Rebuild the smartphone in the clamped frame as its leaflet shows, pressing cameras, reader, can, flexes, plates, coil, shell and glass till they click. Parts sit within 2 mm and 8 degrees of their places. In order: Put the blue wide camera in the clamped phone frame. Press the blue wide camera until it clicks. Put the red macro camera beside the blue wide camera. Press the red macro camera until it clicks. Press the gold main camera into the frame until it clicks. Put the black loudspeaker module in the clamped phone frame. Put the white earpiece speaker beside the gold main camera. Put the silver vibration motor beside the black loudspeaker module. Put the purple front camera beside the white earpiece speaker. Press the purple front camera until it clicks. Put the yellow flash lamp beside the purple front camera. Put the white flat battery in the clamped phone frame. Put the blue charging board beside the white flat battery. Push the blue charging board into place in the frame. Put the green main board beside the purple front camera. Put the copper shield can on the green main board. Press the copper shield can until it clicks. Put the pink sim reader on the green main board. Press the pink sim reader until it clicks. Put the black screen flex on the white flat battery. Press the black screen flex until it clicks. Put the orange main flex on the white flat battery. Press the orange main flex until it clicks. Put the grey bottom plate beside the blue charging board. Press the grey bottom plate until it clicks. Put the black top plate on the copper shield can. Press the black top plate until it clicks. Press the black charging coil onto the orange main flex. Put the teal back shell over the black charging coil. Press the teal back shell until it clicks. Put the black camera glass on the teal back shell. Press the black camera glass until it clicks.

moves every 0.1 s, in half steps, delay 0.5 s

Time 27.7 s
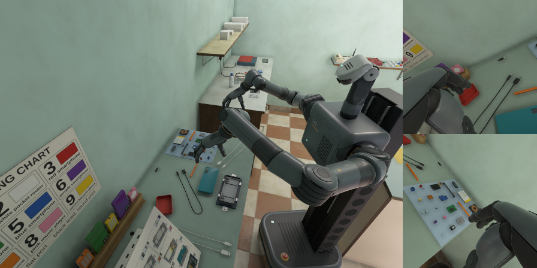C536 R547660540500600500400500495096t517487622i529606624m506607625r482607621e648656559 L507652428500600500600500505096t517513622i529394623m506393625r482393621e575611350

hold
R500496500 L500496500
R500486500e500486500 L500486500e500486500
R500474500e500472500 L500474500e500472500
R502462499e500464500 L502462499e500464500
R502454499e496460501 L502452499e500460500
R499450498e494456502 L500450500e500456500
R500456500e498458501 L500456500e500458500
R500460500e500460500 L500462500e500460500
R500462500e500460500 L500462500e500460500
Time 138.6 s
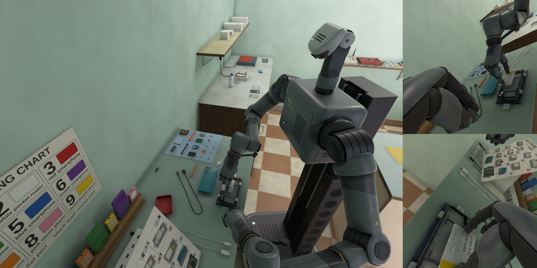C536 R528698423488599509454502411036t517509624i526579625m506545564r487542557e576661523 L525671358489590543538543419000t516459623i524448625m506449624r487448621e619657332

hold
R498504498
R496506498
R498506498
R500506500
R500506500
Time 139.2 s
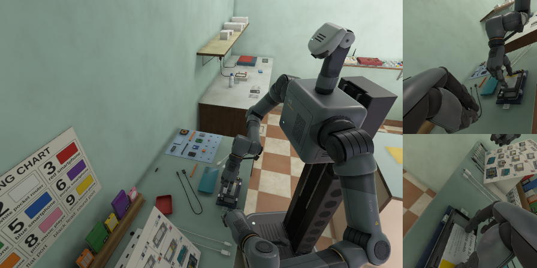C536 R529700422488599508454502411036t517509624i526579625m506545564r487542557e576661523 L525671358489590543538543419000t516459623i524448625m506449624r487448621e619657332

hold
R500502500
R500504500
R502504498
hold
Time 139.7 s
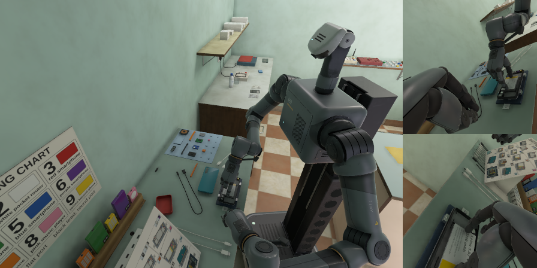C536 R528701422488599508454502411036t517509624i526579625m506545564r487542557e576662522 L525671358489590543538543419000t516459623i524448625m506449624r487448621e619657332

R502500498
R502500496
hold
hold
hold
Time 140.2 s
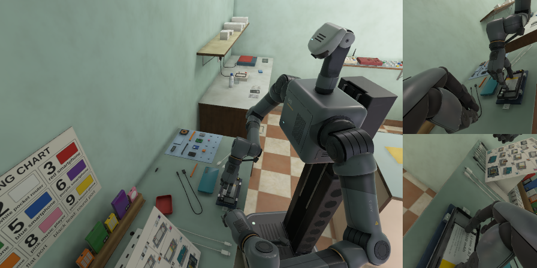C536 R528702421488599508454502411036t517509624i526579625m506545564r487542557e577662522 L525671358489590543538543419000t516459623i524448625m506449624r487448621e619657332

Rt501514499i499487498
Rt501508499i500494499m500499505r500499504
Rt500501500i500503500m500498508r500498508
Rt500498500i500506500m500500506r500499507
Ri501507500m500500506r500500506
Ri500504500m500500504r500500503
R500494500m500500503
R500484500
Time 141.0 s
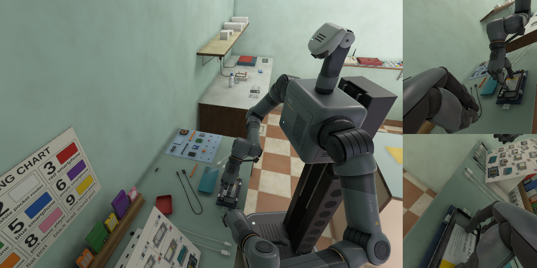C536 R528702421488599508454502411036t516509624i526579625m506544567r487541559e577662521 L525671358489590543538543419000t516459623i524448625m506449624r487448621e619657332

R500478502
R500478502
R500484500
hold
hold
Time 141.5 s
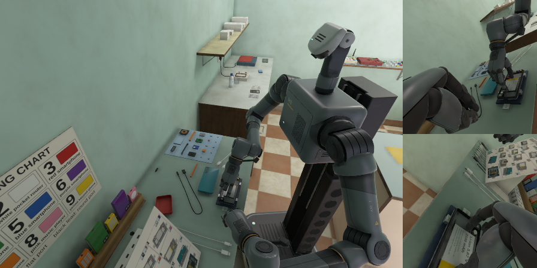C536 R528701421488599508454502411041t516507624i527586625m506544574r487540566e576662521 L525671358489590543538543419000t516459623i524448625m506449624r487448621e619657332

R500498500
hold
Ri500501500
Rt500495500i500506500
Rt500488500i501513500
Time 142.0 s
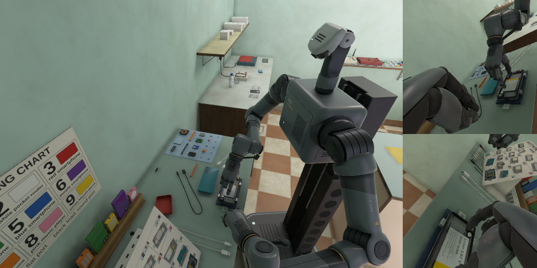C536 R528697421488599508454502411041t516507624i527586625m506544575r487540566e575661522 L525671358489590543538543419000t516459623i524448625m506449624r487448621e619657332

Rt501483499i502516499
Rt501486498i501513498
hold
Rt500497499
hold
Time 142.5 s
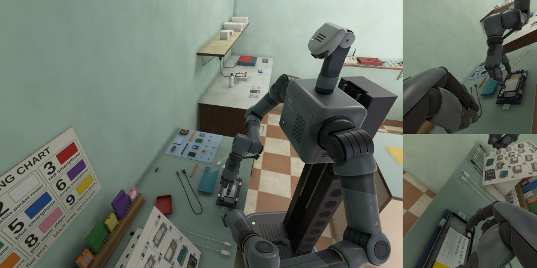C536 R528697421488599508454502411050t516501624i528593625m506544575r487540566e575661522 L525671358489590543538543419000t516459623i524448625m506449624r487448621e619657332

hold
R498490504t500505501i499490501
R497480508500502498500t500510501i499484501
R489482519498510498500t500514501i499486498
R484490531498518498500t500514496i499488491
R477498546500524498500t500514489i499487485
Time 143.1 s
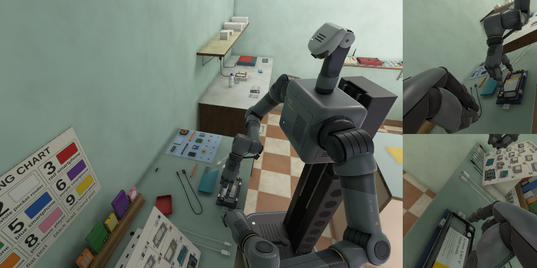C536 R528697421488599508454502411071t517487622i529606624m506544575r487540566e575661522 L525671358489590543538543419000t516459623i524448625m506449624r487448621e619657332

R472504556500530498500t500513485i499489488
R466504562498534496500t500510489i499490494
R464504566498534496500t500510494i499490498e522492527
R464504568500534496500t500510498i499489499
R464504570500536496500t500511499i499494499
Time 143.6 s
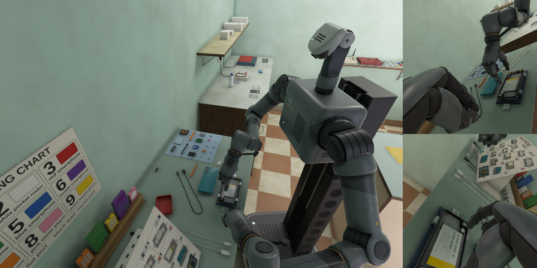C536 R526694425490599508448501415046t517503623i527586621m506544575r487540566e576661524 L525671358489590543538544419000t516459623i524448625m506449624r487448621e619657332

R464504568500536496500t500508500i499495500
R464504566500536498500t500506500i500496500
R464504568500536498500t500498500i500499500
R464506570500536496500t500498499i499496499m500500499r500500499
R462506569500536496500t500500499i500499500m500500501r500500501
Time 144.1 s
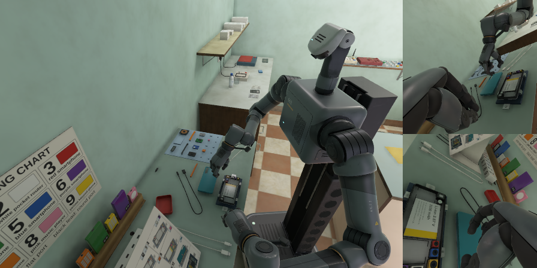C536 R516695444497600509422503437015t517523608i526566609m506544575r487540566e585659531 L525671358489590543539543419000t516459623i524448625m506449624r487448621e619657332

R462504569500536496500t500503500r500500501
R464504568500534496500m500500501
R464504568500534498500t501502500i500497499m500500499r500500499
R464504568500536498500t500501500i500500501m500500499r500500499
R464504568498536496500t500502499i500498499
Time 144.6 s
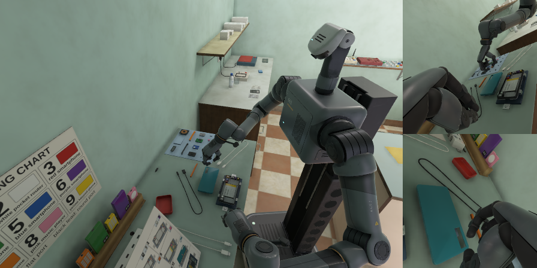C536 R508696461503600507407505465009t517527607i525562609m506544574r487540566e589658533 L525671358489590543538544419000t516459623i524448625m506449624r487448621e619657332

R464504568498536496500t499501500i500502500e490496501
R464504568500534496500i500501500r500500501
R466504568500534496500t500500501
R466504564500534498500
R472504556500532498500
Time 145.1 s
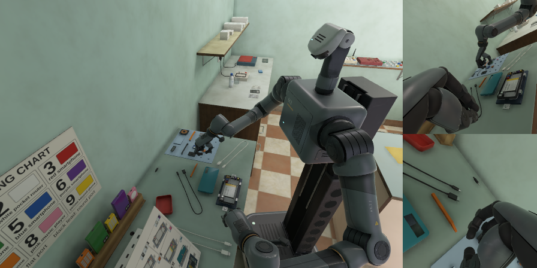C536 R498697481508600504400508498005t518531607i525560608m506544575r487540566e590659533 L525671358489590543538543419000t516459623i524448625m506449624r487448621e619657332

R477506546500528498500
R482514535500520498500
R486524527500510500500
R491530515500504500500
R498526506
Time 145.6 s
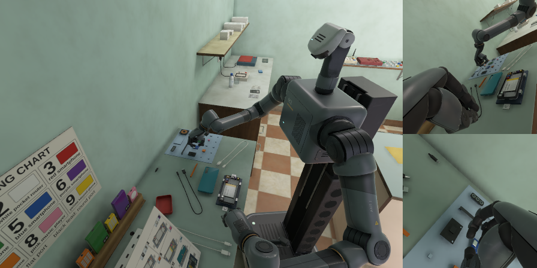C536 R488698499513599499406512531004t517531608i525561609m506544574r487540567e586658533 L525671358489590543538543419000t516459623i524448625m506449624r487448621e619657332

R500514500
hold
hold
hold
R502508500
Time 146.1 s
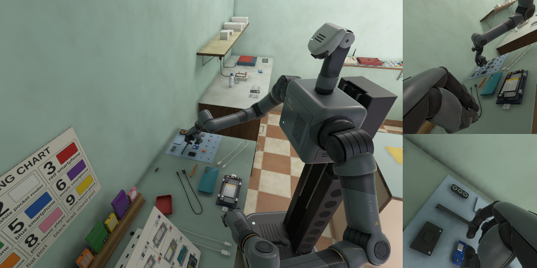C536 R484703508514599496412514545004t517531608i525561609m506544574r487540567e584659531 L525671358489590543538543419000t516459623i524448625m506449624r487448621e619657332

R502514502
R502516500
R500514500
R500510500
hold
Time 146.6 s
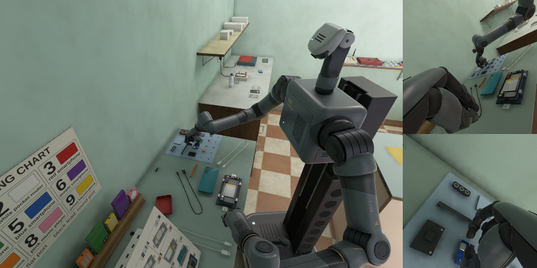C536 R484706508514599496412514545004t517531608i525561609m506544574r487540567e584659530 L525671358489590543538543419000t516459623i524448625m506449624r487448621e619657332

hold
Rt500503500i500498500
Rt500505500i500495500
Rt500505500
Rt500499500i499495500
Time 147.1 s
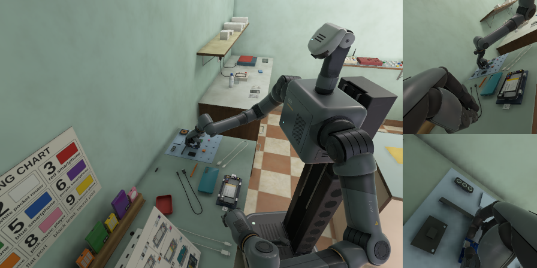C536 R484709508514599496412514545004t517531608i525561609m506544574r487540567e585660530 L525671358489590543538543419000t516459623i524448625m506449624r487448621e619657332

Rt500500499i500499500 Li500503499
Rt501503498i500498498m500500499r500500498
Rt501506497i500497498m500500497r500500497
Rt501507497i500496497r500500497
R500498500i500495497m500500497r500500497
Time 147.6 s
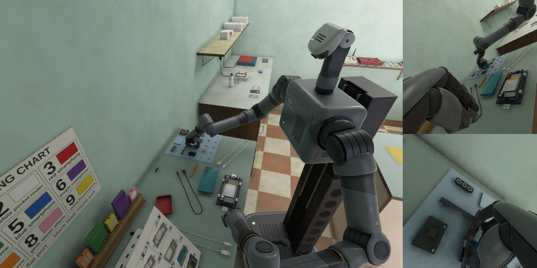C536 R484709508514599496412514545000t517534608i525557609m506544574r487540567e585660530 L525671358489590543538543419000t516459623i524448625m506449624r487448621e619657332

R500488500m500500497r500500497
R502478496m500500497r500500497
R511472477m500500497r500500497
R519470453500500502500e504504496
R530480430498500504500m500500497r500501497e507510488
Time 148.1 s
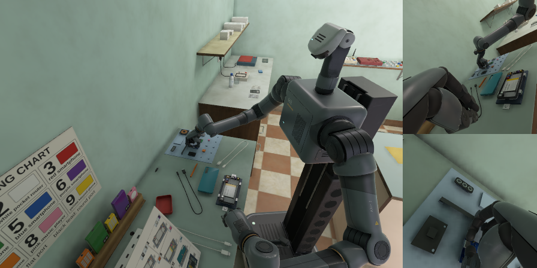C536 R484709508514599496412514545000t517534608i525556608m506544572r487540564e585660530 L525671358489590543538543419000t516459623i524448625m506449624r487448621e619657332

R536492411498500504500e511518477
R540498405498500504500m500500497r500501498
R542498403498500504500 Li500502499
R540498403498500504500
R540498403498500502500m500501499r500501499
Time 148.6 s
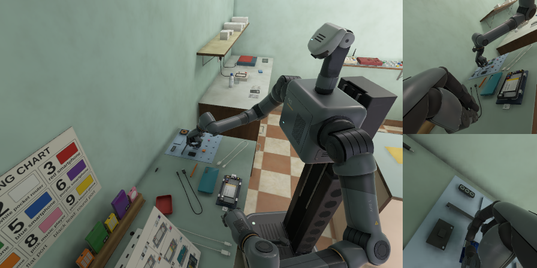C536 R487703501512599496412513545000t517534608i525556608m506544567r487540560e585660529 L525671359489590543538543419000t516459623i524448625m506449624r487448621e619657332

R540498403496500502500e497518460
R540498403496500504500e497516460
R540498405498500504500e497516454
R540496405498500504500e497514450
R540498403498500504500e495512448
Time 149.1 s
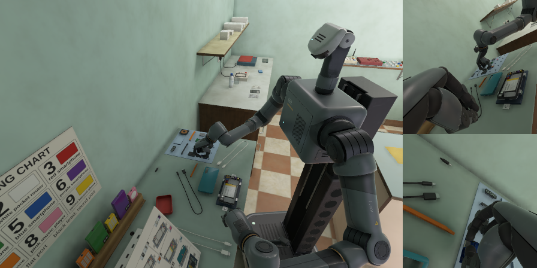C536 R498702474508600494411510545000t517534608i525556608m506544564r487542557e588666521 L525671358489590543538543419000t516459623i524448625m506449624r487448621e619657332

R540498403496500504500e495512446
R540498405e496510444
R540498405498498504500e496506440
R540498405498498504500e496504438
R540498407496500504500e496502438
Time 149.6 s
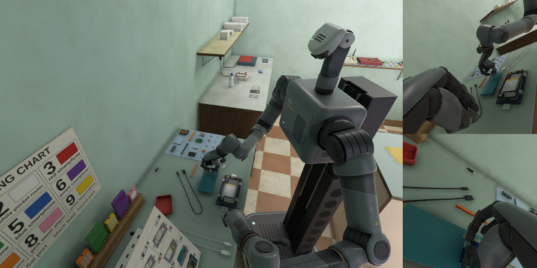C536 R510701445503600493411506545000t517534608i525556608m506545563r486543556e587671505 L525671358489590543538543419000t516459623i524448625m506449624r487448621e619657332

R535500418e497498446
R528504434498500502500
R517510459498500502500
R509516481
R504512494
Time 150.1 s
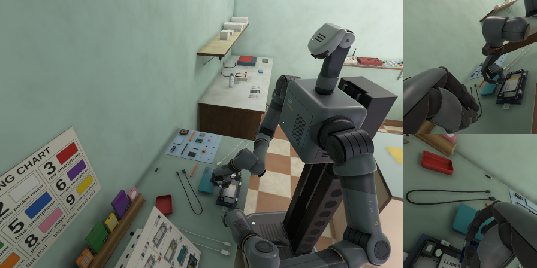C536 R521701418499600490411504545000t517534608i525556608m506545563r486543556e586673489 L525671358489590543538543419000t516459623i524448625m506449624r487448621e619657332

R500504500500500500500
hold
hold
R498502498504506500500
R498504496508512501500
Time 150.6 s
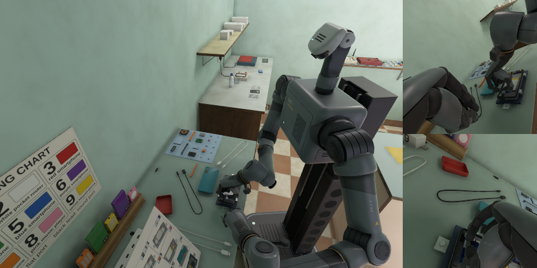C536 R525703408498599489411503545000t517534608i525556608m506545563r486543556e586672482 L525671358489590543538543419000t516459623i524448625m506449624r487448621e619657332

R500508496506510502500e491496485
R500512498504506500500e488498497
R500510502502502500500e490498501
hold
R500502500
R500504500e490498505
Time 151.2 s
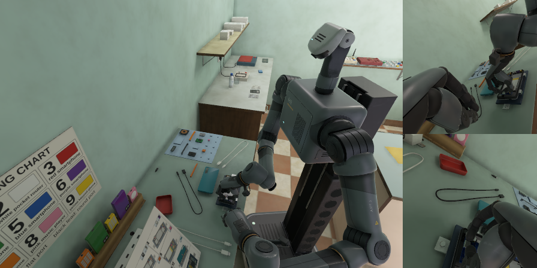C536 R525704407497600493413500550000t517534608i525556608m506545563r486543556e585672479 L525671358489590543538543419000t516459623i524448625m506449624r487448621e619657332

R502504500e488498507
R502502502
R504500504
R504500502502500500500 Li500503499
R504500500508500499500
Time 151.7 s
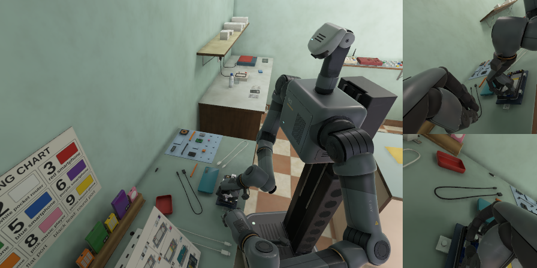C536 R525706407497600494414500551000t517534608i525556608m506545563r486543556e583671479 L525671359489590543538543419000t516459623i524448625m506449624r487448621e619657332

R502500498512500501500e481494487
R502500498510500501500
R502500500504498500500
hold
hold
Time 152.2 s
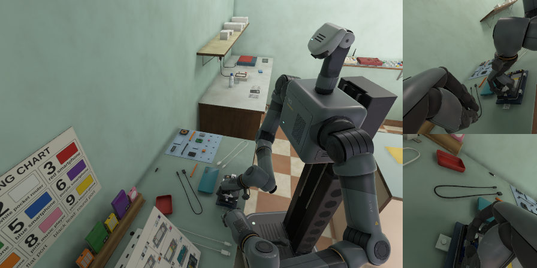C536 R525706408496600495414499551000t517535608i525557609m506545563r486543556e582671480 L525671358489590543538543419000t516459623i524448625m506449624r487448621e619657332

Rt501503499i500497499
Rt499500500i500499500
Rt500499500i500501500
Rt500498500i500502500
R500500500t500497500i500503500m500500501
